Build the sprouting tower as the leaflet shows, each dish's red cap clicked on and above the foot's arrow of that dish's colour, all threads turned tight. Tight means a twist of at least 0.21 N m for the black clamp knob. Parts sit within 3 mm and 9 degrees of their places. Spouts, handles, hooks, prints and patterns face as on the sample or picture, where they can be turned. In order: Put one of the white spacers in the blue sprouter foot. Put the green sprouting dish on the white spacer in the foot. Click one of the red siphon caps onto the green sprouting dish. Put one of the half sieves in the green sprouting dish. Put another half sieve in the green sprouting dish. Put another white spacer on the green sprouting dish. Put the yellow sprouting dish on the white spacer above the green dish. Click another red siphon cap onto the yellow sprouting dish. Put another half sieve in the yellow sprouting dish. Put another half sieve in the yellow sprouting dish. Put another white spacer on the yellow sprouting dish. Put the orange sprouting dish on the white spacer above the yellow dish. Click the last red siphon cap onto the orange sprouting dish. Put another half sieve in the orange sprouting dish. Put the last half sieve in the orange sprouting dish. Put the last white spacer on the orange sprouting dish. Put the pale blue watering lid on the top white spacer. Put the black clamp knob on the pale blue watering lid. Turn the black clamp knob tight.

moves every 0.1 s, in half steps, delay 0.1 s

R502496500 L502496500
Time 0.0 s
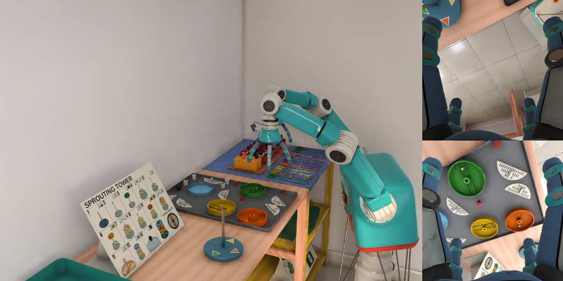C518 R570661723501600500484501401126t500427623i572500623m500572623r428500623e628632759 L551647626499600501515499599126t500573623i573500623m500427623r427500623e612629609

R502494500 L502494500
R504488499e491500509 L504488501e502492498
R504480499e486500514 L504480499e504484499
R504472501e486492512 L504472499e504476503
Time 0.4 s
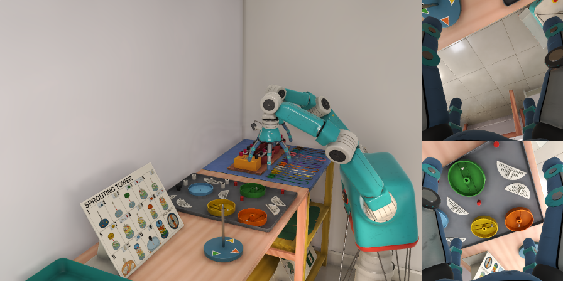C518 R570659723501600500484500401126t500427623i572500623m500572623r428500623e627632760 L551645626500600501515499599126t500573623i573500623m500427623r427500623e612629609

R502466500e487486508 L504466501e503468507
R502458500e489480504 L504456501500500502500e505460509
R504454499e490476499 L502452498e504460515
R504448499e491474493 L506442499e504458525
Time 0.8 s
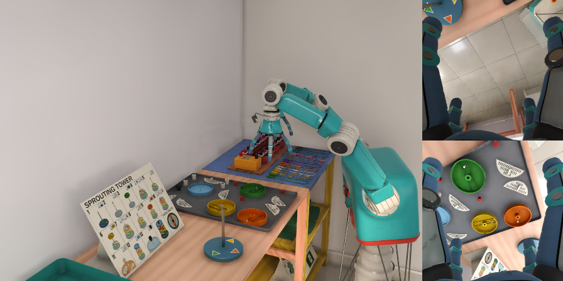C518 R571651723500600500484500401126t500427623i572500623m500572623r428500623e625629761 L552637626499600501515500599126t500573623i573500623m500427623r427500623e613622610

R502444500e492472489 L512432498502500502500e514450516
R502448500500500502500e498468490 L518432499501500504500e518448501
R502450498e503460490 L519432495499500504500e521448497
R502454498e505460491 L517438496499500504500e519450497
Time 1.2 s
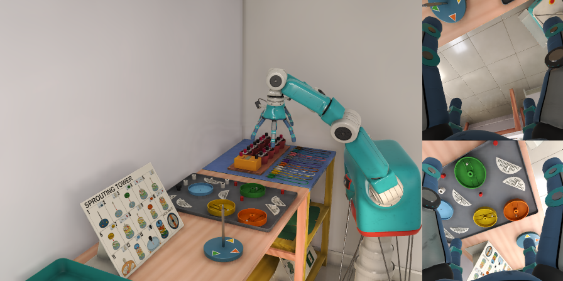C518 R571640723500600500484500401126t500427623i572500623m500572623r428500623e623622759 L554623625496600501515499599126t500573623i573500623m500427623r427500623e615611614

R502456500e505460491 L516440498e517450496
R502456500e505460491 L516442498502500502500e517452496
R502454500e506458487 L514438498501500504500e517452496
R502454500e506458487 L515438496e514452498
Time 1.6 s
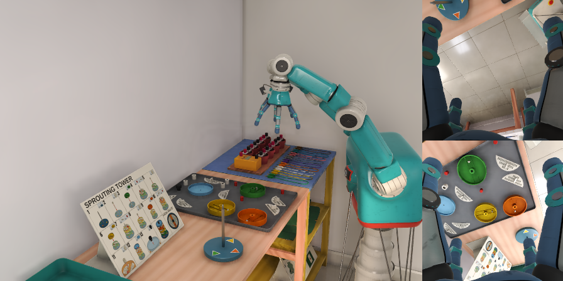C518 R571630723500600500484500401126t500427623i572500623m500572623r428500623e624613757 L558611625493600502516499599126t500573623i573500623m500427623r427500623e619600613

R502452500e506456487 L514438498500500502500e516450498
R502452500e506456489 L514440498500500502500e514450498
R500452498500500500500e506456487 L514438498500500502500e514450498
R502458500e503460492 L512444498e512452498
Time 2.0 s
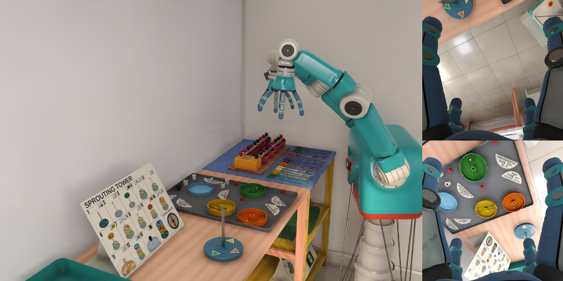C518 R570620723500600500484500401126t500427623i572500623m500572623r428500623e626603755 L560598624491600502516500599126t500573623i573500623m500427623r427500623e622589613

R502454500e503458496 L510444498500500502500e510452498
R502454500e503458492 L510444499e510454498
R502450500e506454487 L512440500502500502500e512452498
R502450498e506456487 L512440498e512452498
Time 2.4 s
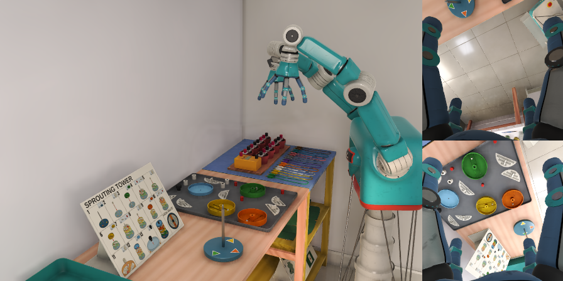C518 R570611723501600500484500401126t500427623i572500623m500572623r428500623e626594753 L562586624489599502516500599126t500573623i573500623m500427623r427500623e624578612

R502452498e503458492 L510444498e510452498
R500452500e503458492 L508444499500500500500e510452499
R500452502e503456490 L508444499500500500500e508454499
R502452500e503456492 L508444499500500500500e508454499
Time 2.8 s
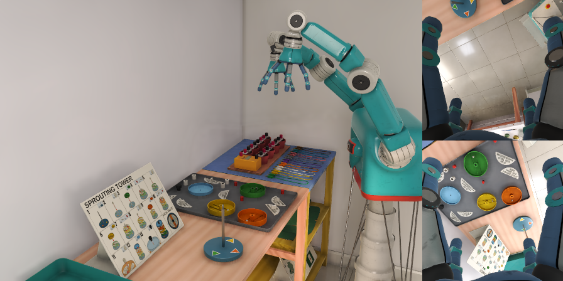C518 R570601723500600500484500401126t500427623i572500623m500572623r428500623e627584751 L564574624487599503516499599126t500573623i573500623m500427623r427500623e626568612

R502454498e502458498 L508446497500500500500e506454499
R502454500e503456494 L506446499500500500500e506454499
R502454500e503456492 L506446499e506454499
R502452500e503456494 L506446499500500500500e506454499
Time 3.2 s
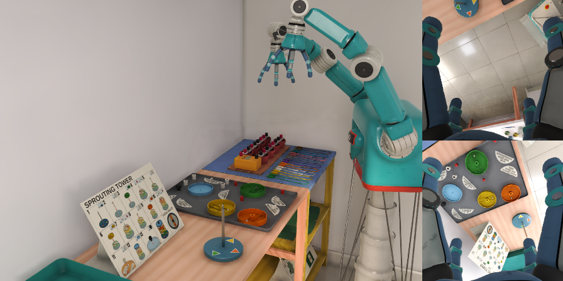C518 R570591723501600500484501401126t500427623i572500623m500572623r428500623e627574750 L565563624486599503516499599126t500573623i573500623m500427623r427500623e628557612

R502456500e498460502 L506452499e504456499
R502462500e496460512 L504460499e504458488
R502472500e500466514 L502470500e506464487
R500480500e501476506 L502478500e505474493
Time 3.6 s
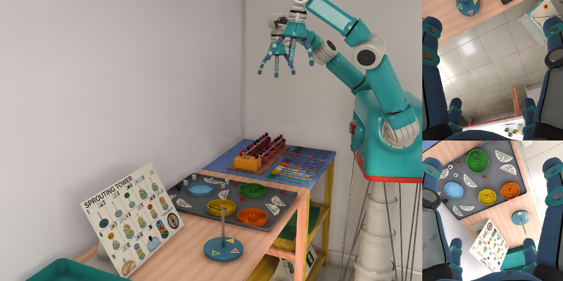C518 R570583723500600500484500401126t500427623i572500623m500572623r428500623e627564750 L566554623487599503516499599126t500573623i573500623m500427623r427500623e629547611

R502488498e500490498 L504484501e504486499
hold
hold
R502496500
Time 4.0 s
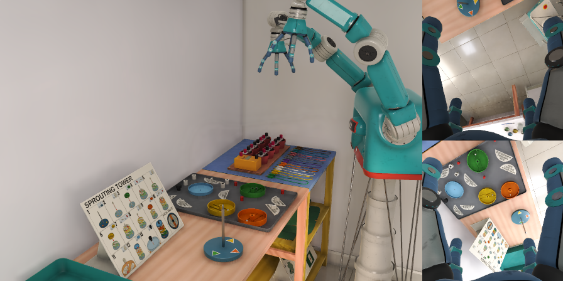C518 R570581723501600500484500401126t500427623i572500623m500572623r428500623e627561751 L566552623486599503515499599126t500573623i573500623m500427623r427500623e629544610

hold
hold
B500500501
B500500505
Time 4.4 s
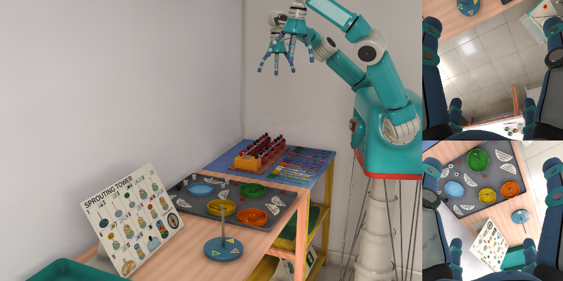C518 R570581723500600500484500401126t500427623i572500623m500572623r428500623e628561752 L566552623487599503516499599126t500573623i573500623m500427623r427500623e629544610

B500500512
B500500520
L507496497 B500501527
B500502533
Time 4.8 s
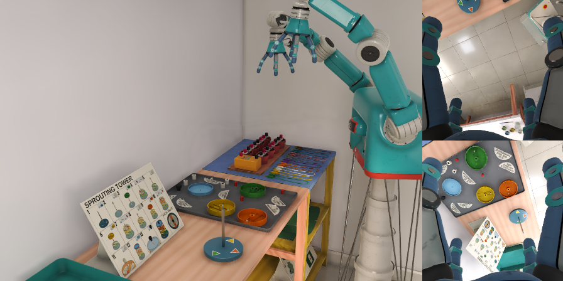C518 R568581719500600500488500401126t500427623i572500623m500572623r428500623e626561750 L569552620487599502512499599126t500573623i573500623m500427623r427500623e631544609

R502496498 B500503539
L500498498 B500504544
B500505550
R500498498 B500507555
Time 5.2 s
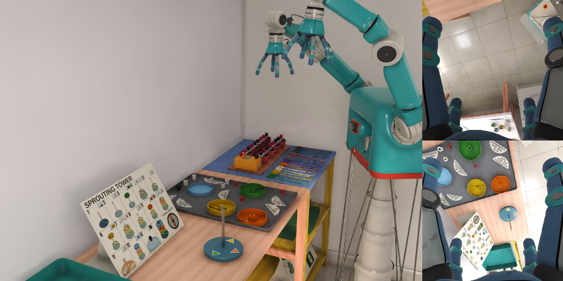C518 R566581706500600500500500400126t500427623i572500623m500572623r428500623e619561744 L578552607486599501500499600126t500573623i573500623m500427623r427500623e641544604

B500509560
B500510564
B501512569
R500498498 L502496498 B502514573
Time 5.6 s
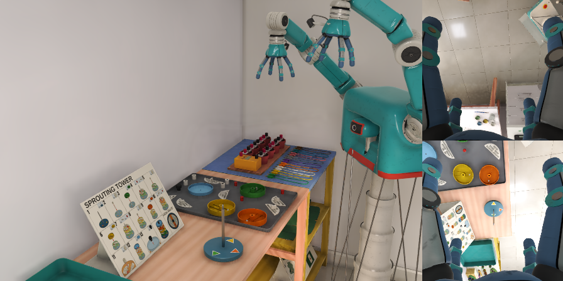C518 R564581686500600500519500402126t500427623i572500623m500572623r428500623e610561734 L595552591486599498481499598126t500573623i573500623m500427623r427500623e656544600

B502517574
L500498498 B502519574
B503522573
R500496500 B502524572
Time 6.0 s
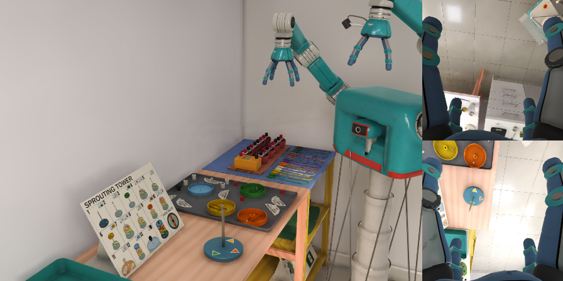C518 R567581659500600500542500409126t500427623i572500623m500572623r428500623e600561716 L620552574487599495458499591126t500573623i573500623m500427623r427500623e676544598

B501527571
B501529575
R502498500 B501532577
B501535567
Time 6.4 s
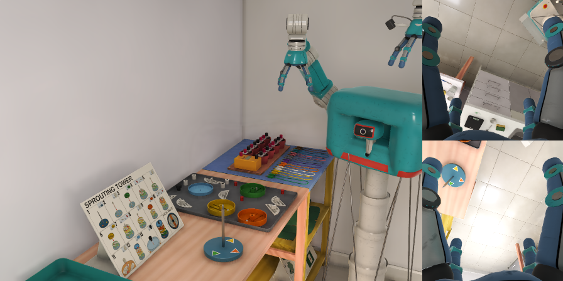C518 R576581631500600500564500423126t500427623i572500623m500572623r428500623e593561695 L649552563489599492436499577126t500573623i573500623m500427623r427500623e697544600

B500538563
B500540561
B500543555
L500498498 B499546551
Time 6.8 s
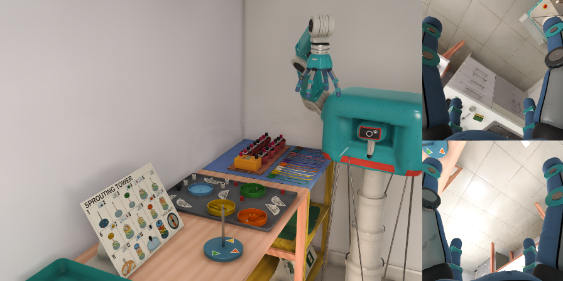C518 R590581607500600500581500441126t500427623i572500623m500572623r428500623e592562673 L678552559491599489419499559126t500573623i573500623m500427623r427500623e716544608

B498548548
B498551545
B498553540
B498556535
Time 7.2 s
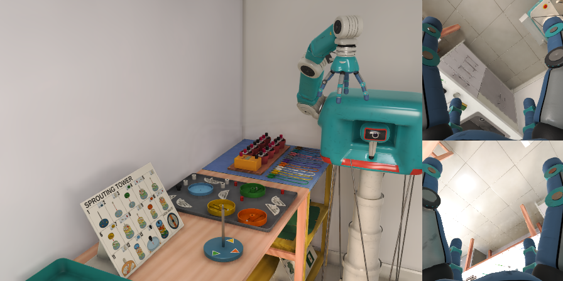C518 R606581590500600500591500459126t500427623i572500623m500572623r428500623e594561655 L701552561494599488409499541126t500573623i573500623m500427623r427500623e729544616

B498558536
B499559541
B500560544
B501561542
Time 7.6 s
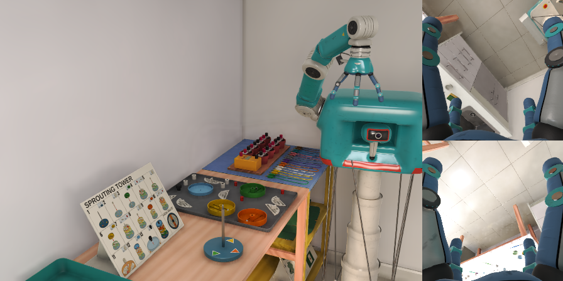C518 R615581584500600500595500468126t500427623i572500623m500572623r428500623e597561646 L713552564495599487405499532126t500573623i573500623m500427623r427500623e735544623

B503563536
B505563531
R504498501 B508565506
L499502496500500500500 B508566484
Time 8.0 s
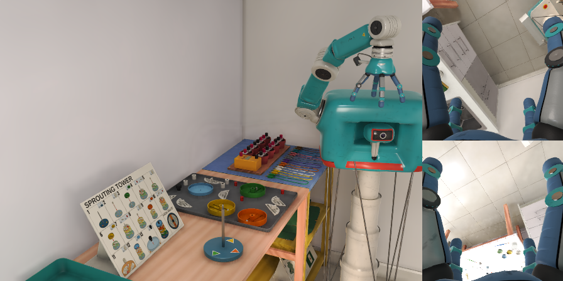C518 R628581578500600500598501480126t500427623i572500623m500572623r428500623e602561637 L728552570496599486402499520126t500573623i573500623m500427623r427500623e742544632

L490498501 B508566477
R497494510 B511566473
L505494507 B517565466
B523564451
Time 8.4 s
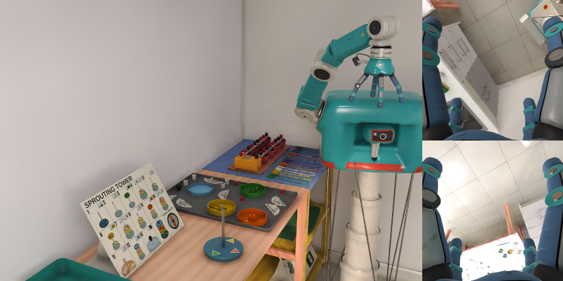C518 R626580576500600500598500479126t500427623i572500623m500572623r428500623e601561635 L725552568496599486402499520126t500573623i573500623m500427623r427500623e742544630

R493502491 L493502491 B529564437
L491500495 B534562427
R498498502 B538560419
R502498502 B542557413
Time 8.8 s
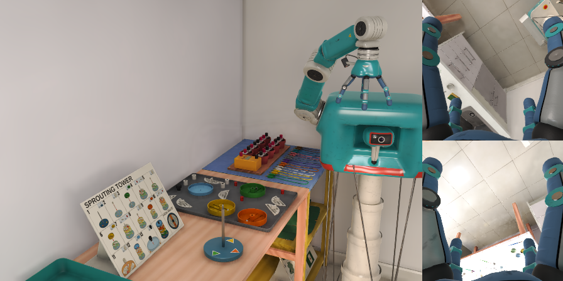C518 R612581570500600500595500469126t500427623i572500623m500572623r428500623e595561631 L710552551495599487405499531126t500573623i573500623m500427623r427500623e735544614

L496498497 B547554407
B551551400
B554548395
B556545393
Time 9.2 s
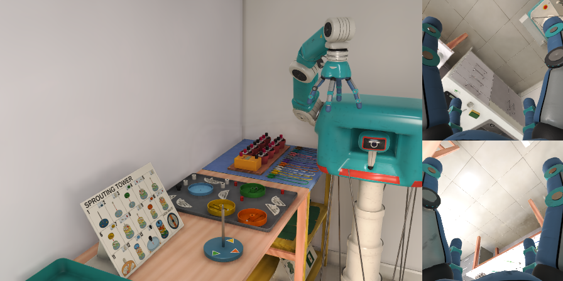C518 R587581566500600500587500451126t500427623i572500623m500572623r428500623e582561630 L679552528493599488413499549126t500573623i573500623m500427623r427500623e716544586

R500498502 B558541392
B558537390
L494498501 B557534388
L498498502500502500500 B555530389
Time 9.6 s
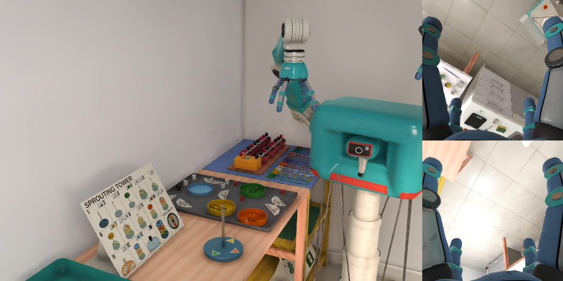C518 R555581567500600500573500432126t500427623i572500623m500572623r428500623e565561630 L636552508490599490426499568126t500573623i573500623m500427623r427500623e686544557

R500496502 B552526394
B549522398
B546518401
R500498502 B543515406
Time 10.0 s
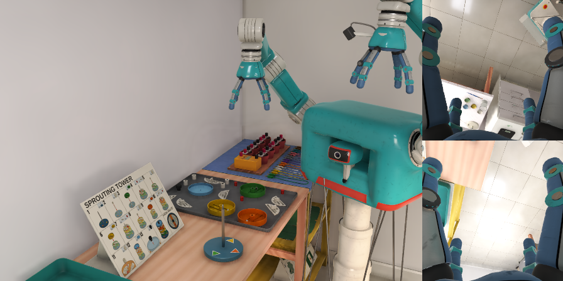C518 R525581574500600500556500417126t500427623i572500623m500572623r428500623e550561634 L590552498488599493445499583126t500573623i573500623m500427623r427500623e650544533

B540512412
L504496503 B537509418
B532506425
B526504433
